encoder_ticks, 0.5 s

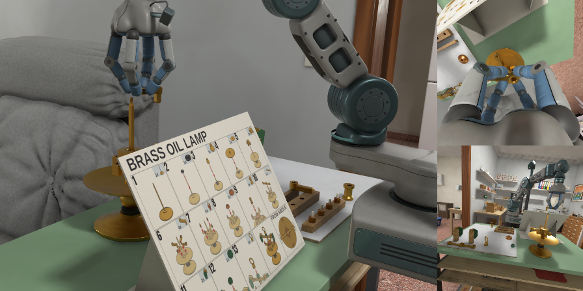R joints 8 -51 31 50 -1 98 20, 553 278 324, 1 0 -100, 92 39 1, 21, tips 0 -19 157, 21 0 156, 0 21 157, -20 0 157. Torso joints 589. Base. Camera -136 1074 498, 52 -81 -26, -84 -55 4
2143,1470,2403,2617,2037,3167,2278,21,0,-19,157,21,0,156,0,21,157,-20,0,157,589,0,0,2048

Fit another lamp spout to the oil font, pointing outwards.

2066,1591,2523,2602,2070,3054,1994,7,0,-10,153,8,0,150,0,6,149,-6,0,149,586,0,0,2048
